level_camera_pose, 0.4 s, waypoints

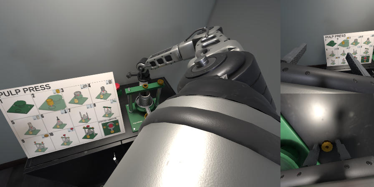R 18 539 503, 0 100 0, -2 0 100, 46. L -404 132 3, -26 39 88, 94 30 14, 110. Base. Head -57 47. Camera 556, 0 73 68, 100 0 0
R504635376500600500498500600046 L399533251474539588594530514110 B500500500 E500500

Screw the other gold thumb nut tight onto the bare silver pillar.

R504633376500600499497501600022
